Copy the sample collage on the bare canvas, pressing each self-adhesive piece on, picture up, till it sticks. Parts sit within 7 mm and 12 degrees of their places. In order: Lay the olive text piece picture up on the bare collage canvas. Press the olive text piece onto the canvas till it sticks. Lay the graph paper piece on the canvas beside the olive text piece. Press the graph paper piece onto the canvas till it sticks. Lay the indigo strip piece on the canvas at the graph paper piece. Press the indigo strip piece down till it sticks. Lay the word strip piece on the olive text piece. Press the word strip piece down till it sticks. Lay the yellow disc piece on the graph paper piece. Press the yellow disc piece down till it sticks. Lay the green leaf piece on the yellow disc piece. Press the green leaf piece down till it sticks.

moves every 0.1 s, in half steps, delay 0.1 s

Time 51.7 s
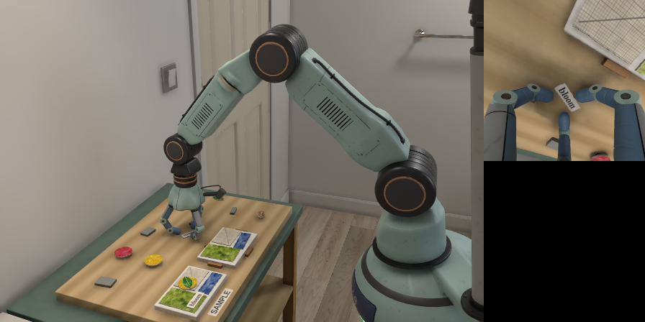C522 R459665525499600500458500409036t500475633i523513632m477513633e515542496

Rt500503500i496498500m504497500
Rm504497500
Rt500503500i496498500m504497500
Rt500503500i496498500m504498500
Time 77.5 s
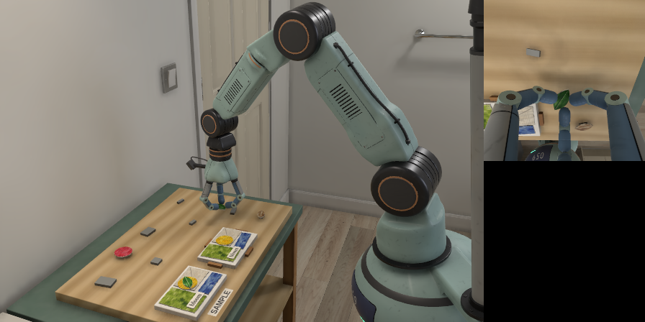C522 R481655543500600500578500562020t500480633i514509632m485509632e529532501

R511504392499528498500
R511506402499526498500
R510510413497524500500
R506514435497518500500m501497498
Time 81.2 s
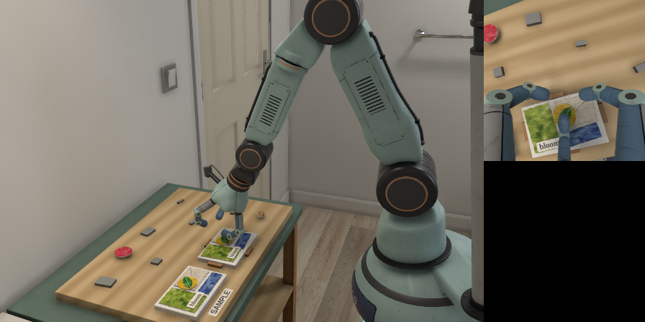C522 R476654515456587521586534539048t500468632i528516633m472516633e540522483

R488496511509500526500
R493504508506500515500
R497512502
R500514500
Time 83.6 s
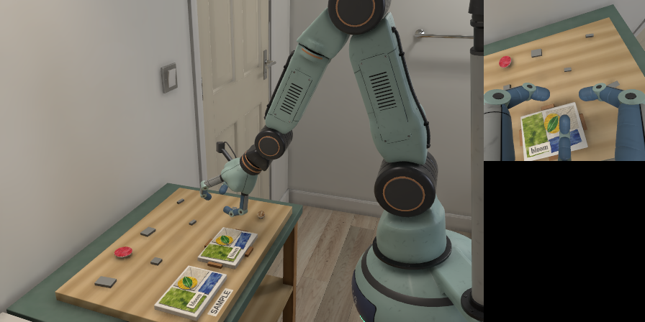C522 R479641524445578531581541542049t500468632i528516633m472517633e551517480

hold
R506494508500504500500t500499503i506503508m494503508
R513488520500510500500t500492511i512507513m488507513
R525476536500516500500t500474513i525514512m475514512
R534464552501520502500t500467510i527516507m473515507
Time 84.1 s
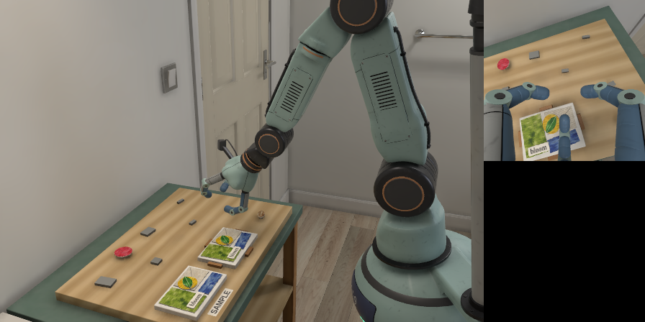C522 R480639526446578533582541539058t500466636i533519640m467520640e553516480

R545454566501526502500t500462504i530517502m470517502
R548448574500530500500t500473501i522512500m478512500
R546452571500528500500t500484499
R540460563500524500500
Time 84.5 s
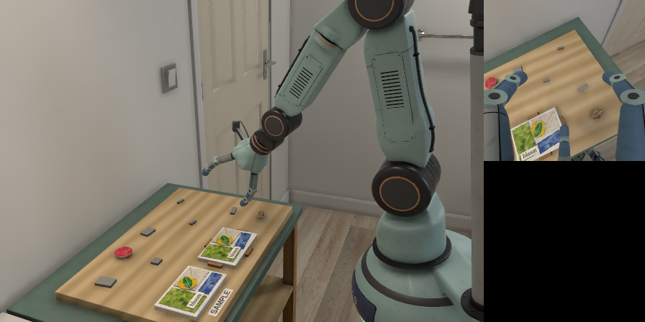C522 R489630539452577542588542523138t500424647i567539647m433539647e561514476

R530470547500516500500t500498500
R521482532500510500500
R512492516
hold
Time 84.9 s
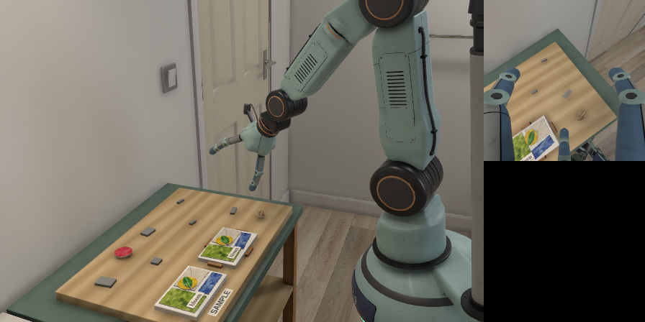C522 R495623549458577547590542512142t500418647i572541646m428541646e565513474

R502500503
hold
hold
R500502500500500500500
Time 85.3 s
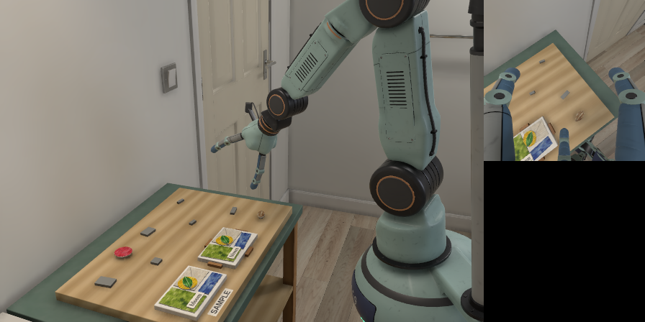C522 R496623549458577548590542511142t500418647i572541646m428541646e565513473

hold
R500500500
hold
hold
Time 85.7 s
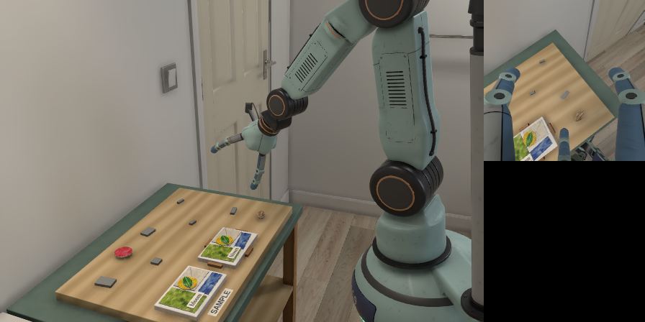C522 R496623549458577548590542511142t500418647i572541646m428541646e565513474

hold
hold
hold
hold
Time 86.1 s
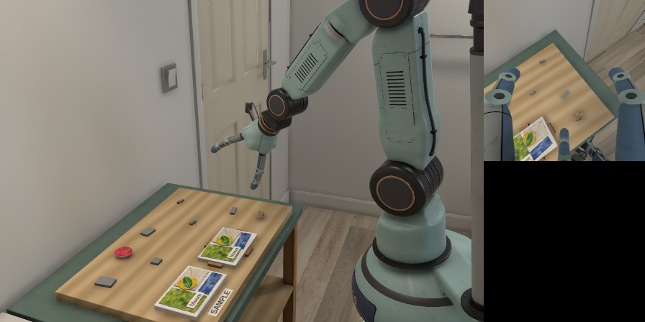C522 R496623550458577548590542511142t500418647i572541646m428541646e565513474

done
